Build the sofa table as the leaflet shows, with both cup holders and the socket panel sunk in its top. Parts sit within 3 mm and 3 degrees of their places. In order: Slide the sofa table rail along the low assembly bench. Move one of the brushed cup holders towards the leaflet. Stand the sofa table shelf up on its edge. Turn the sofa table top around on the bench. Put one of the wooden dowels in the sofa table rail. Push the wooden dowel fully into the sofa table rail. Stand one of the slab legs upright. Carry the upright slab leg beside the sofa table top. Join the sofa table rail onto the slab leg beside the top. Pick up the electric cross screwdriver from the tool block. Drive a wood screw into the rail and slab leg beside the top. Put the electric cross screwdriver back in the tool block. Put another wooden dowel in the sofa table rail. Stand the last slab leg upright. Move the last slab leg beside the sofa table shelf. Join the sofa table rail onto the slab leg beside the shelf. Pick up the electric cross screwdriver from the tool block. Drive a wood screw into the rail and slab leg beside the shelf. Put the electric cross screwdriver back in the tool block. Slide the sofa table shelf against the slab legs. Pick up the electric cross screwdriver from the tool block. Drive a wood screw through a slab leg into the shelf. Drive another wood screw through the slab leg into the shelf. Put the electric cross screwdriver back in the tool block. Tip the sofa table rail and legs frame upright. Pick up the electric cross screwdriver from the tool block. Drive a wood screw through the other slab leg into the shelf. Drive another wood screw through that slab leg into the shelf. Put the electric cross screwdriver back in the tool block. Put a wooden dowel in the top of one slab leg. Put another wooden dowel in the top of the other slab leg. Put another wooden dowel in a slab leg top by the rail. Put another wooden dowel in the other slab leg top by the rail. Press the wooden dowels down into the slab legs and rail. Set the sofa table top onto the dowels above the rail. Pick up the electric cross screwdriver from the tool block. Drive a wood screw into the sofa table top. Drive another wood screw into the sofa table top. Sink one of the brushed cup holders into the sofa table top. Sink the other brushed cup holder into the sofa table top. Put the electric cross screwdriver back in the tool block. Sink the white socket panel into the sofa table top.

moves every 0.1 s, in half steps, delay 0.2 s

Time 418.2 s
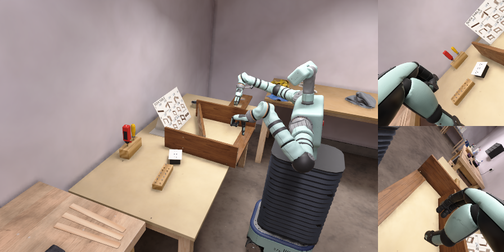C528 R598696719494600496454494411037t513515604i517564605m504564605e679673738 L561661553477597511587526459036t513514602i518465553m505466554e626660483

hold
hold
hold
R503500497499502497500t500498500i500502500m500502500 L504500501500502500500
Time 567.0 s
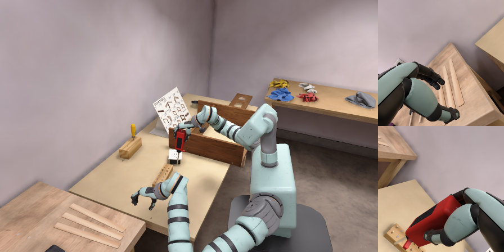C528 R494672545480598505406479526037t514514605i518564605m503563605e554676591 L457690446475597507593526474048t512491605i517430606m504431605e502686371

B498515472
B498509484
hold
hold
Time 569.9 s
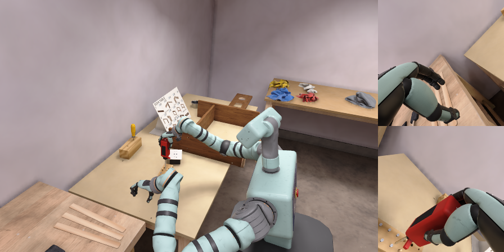C528 R470703571490599504409489539037t513514605i518564605m503563605e558702570 L455690456477597510589526462048t512491605i517430606m504431605e489686375

R503510499498500499500
R503508499
R503502499
R504498499
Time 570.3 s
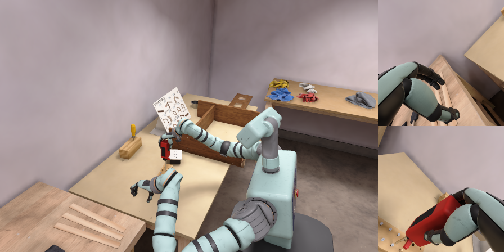C528 R470705571490599504409489539037t513514605i518564605m503563605e559703570 L455690456477597510589526462048t512491605i517430606m504431605e489686375

hold
hold
hold
R503496499
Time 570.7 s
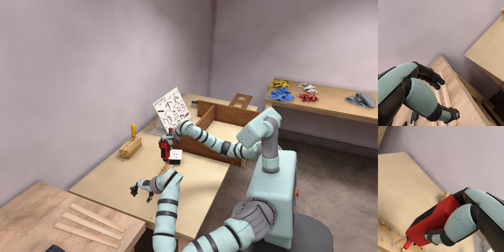C528 R470707571490599503409490539037t513514605i518564605m503563605e559703570 L455690456477597510589526462048t512491605i517430606m504431605e489686375

R503498499
R503500499
R503502499
R503502499
R503500499
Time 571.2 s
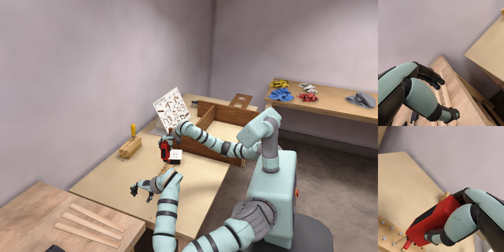C528 R470708571490599503409490539037t513514605i518564605m503563605e560704570 L455690456477597510589526462048t512491605i517430606m504431605e489686375

R503502499
hold
hold
hold
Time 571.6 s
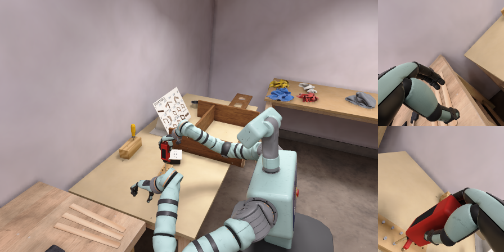C528 R470708571490599503409489539037t513514605i518564605m503563605e560704570 L455690455476597510589526462048t512491605i517430606m504431605e489686375

hold
R503494499
R503488499
R503478499
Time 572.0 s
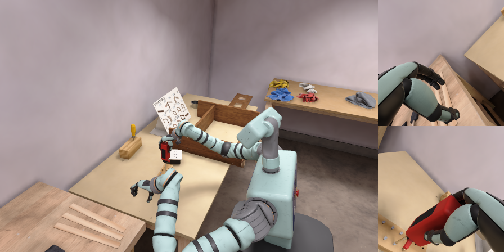C528 R470709571490599503409489539037t513514605i518564605m503563605e560704570 L455690456477597510589526462048t512491605i517430606m504431605e489686375

R504470499
R504466499
R503464499
R503464499
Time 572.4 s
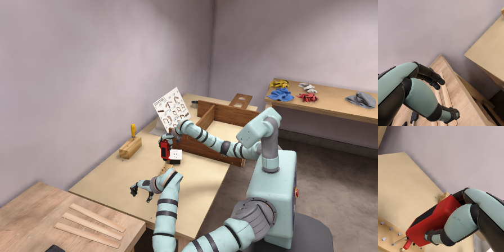C528 R471705571490599503409490539037t513514605i518564605m503563605e559703570 L455690456477597510589526462048t512491605i517430606m504431605e489686375

R503462499
R502454501
R504452499
R503458497
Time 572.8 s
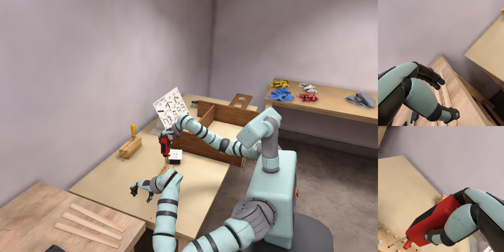C528 R470697571490599503409490539037t513514605i518564605m503563605e557699571 L455690456477597510589526462048t512491605i517430606m504431605e489686375

R503468499
hold
R503492499
hold
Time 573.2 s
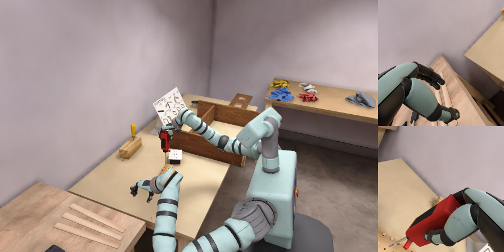C528 R470690572490599503409490539037t513514605i518564605m503563605e554694571 L455690456477597510589526462048t512491605i517430606m504431605e489686375

hold
R511488493
R521482488501500503500
R531474481
R542464474501500503500
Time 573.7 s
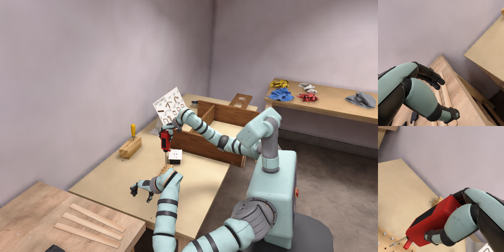C528 R472689571490599503409489539037t513514605i518564605m503563605e555694571 L455690456477597510589526462048t512491605i517430606m504431605e489686375

R553454465501500503500
R564448458503500503500e512484514
R569444455503500505500
R572442454501500504500
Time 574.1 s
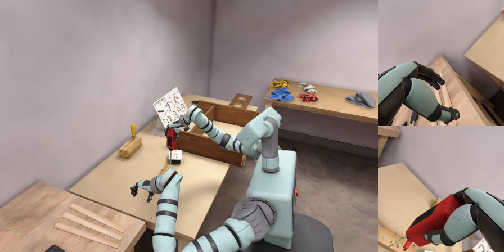C528 R481682564487599505409486539037t513514605i518564605m503563605e557693574 L455690456477597510589526462048t512491605i517430606m504431605e489686375

R572444454501500503500
R567446454503500503500e538414538
R557452462e534418530
R547460471499500502500
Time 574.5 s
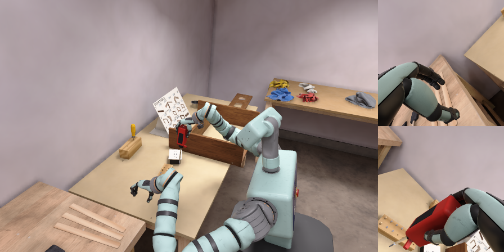C528 R496671554482598507410481538037t513514605i518564605m503563605e563683581 L455690456477597510589526462048t512491605i517430606m504431605e489686375

R534470479
R523478487
R513486494
R505492497500500500500
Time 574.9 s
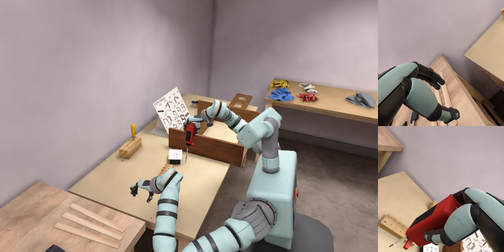C528 R505664548481598508410479538037t513514605i518564605m503563605e570668586 L455690456477597510589526462048t512491605i517430606m504431605e488686375

hold
hold
hold
B500497500
B500492500
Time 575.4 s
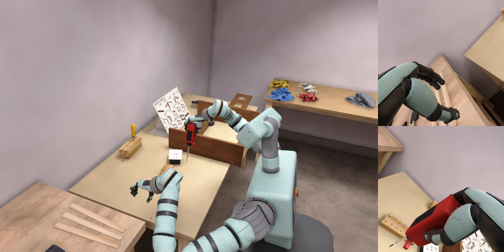C528 R506663548481598508410479538037t513514605i518564605m503563605e571666586 L455690456477597510589526462048t512491605i517430606m504431605e488686375

B500488500
B501484500
B501481500
B501477500
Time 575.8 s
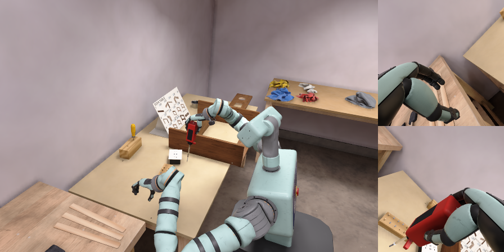C528 R507663551481598508410479538037t513514605i518564605m503563605e572666589 L456690459477597510589526462048t512491605i517430606m504431605e490686378

B501473500
B501469500
R506496502 B501466500
B501462500
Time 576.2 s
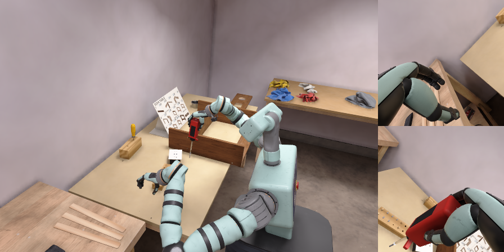C528 R511663561481598508410479538037t513514605i518564605m503563605e576666598 L460690469477597510589526462048t512491605i517430606m504431605e493686387

B501459499
B501456499
B501453500
B501450500
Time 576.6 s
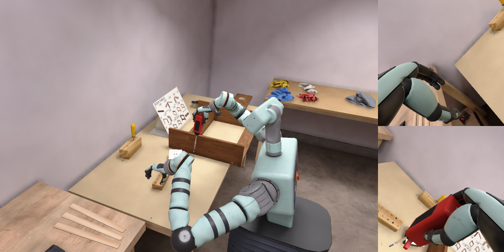C528 R518663578481598508410479539037t513514605i518564605m503563605e582666614 L467690486477597510589526462048t512491605i517430606m504431605e499686403

B502446500
B502444500
B502442500
B502439500
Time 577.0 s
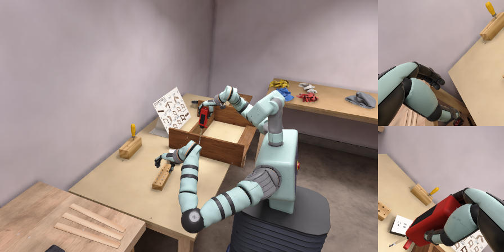C528 R526663599481598508410479539037t513514605i518564605m503563605e591666635 L475690507477597510589526462048t512491605i517430606m504431605e508686424

B501437500
B501435500
B502433500
B502432500
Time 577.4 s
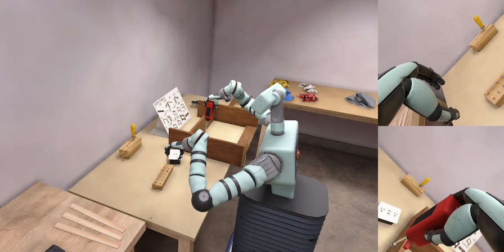C528 R536663625481598508410479539037t513514605i518564605m503563605e601666660 L485690533477597510589525462048t512491605i517430606m504431605e518686449

B502430499
B502429499
B502429500
B503427500
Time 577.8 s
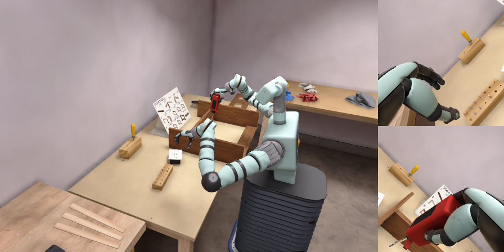C528 R548663654481598508410479539037t513514605i518564605m503563605e612666689 L497690562477597510589526462048t512491605i517430606m504431605e529686478

B503427500
B502427500
B502426500
B502426500
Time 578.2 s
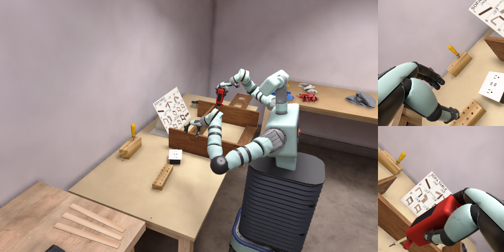C528 R560663685481598508410479539037t513514605i518564605m503563605e624666719 L509690593477597510589526462048t512491605i517430606m504431605e541686508

B502427500
B502428500
B502428500
B502428500
